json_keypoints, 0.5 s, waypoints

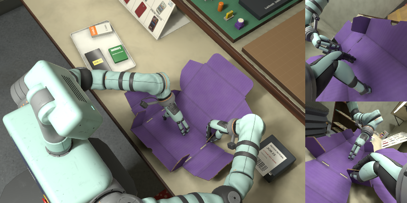R 494 -98 60, -30 1 -96, -7 100 3, 0, tips 12 33 104, 17 41 105, 1 43 105. L 441 38 13, 1 -3 -100, -20 98 -3, 81, tips 14 8 103, 18 -89 104, 3 -90 105. Base. Camera -35 -470 1312, 31 42 -85, 81 -59 0
{"right": {"points": [529.4, -99.7, 174.4, 494.7, -108.2, 59.4, 493.3, -88.3, 60.1], "thumb": [11.8, 32.6, 103.8], "index": [17.3, 41.4, 105.1], "middle": [1.3, 43.2, 104.6]}, "left": {"points": [439.8, 40.8, 132.9, 430.3, 86.8, 11.6, 450.9, -11.6, 14.4], "thumb": [13.6, 8.4, 102.5], "index": [17.7, -89.0, 104.2], "middle": [3.2, -90.0, 105.1]}, "base": [0.0, 0.0, 0.000]}

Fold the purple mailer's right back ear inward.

{"right": {"points": [464.1, -100.3, 156.1, 467.0, -105.6, 35.8, 466.2, -85.7, 36.6], "thumb": [16.8, 60.9, 88.7], "index": [15.7, 21.4, 94.4], "middle": [4.4, 34.4, 99.5]}, "left": {"points": [439.4, 43.2, 124.5, 431.6, 83.2, 3.0, 449.0, -5.3, 6.3], "thumb": [4.8, 4.3, 102.4], "index": [17.7, -88.1, 104.3], "middle": [4.2, -85.9, 107.0]}, "base": [0.1, 0.1, 0.000]}
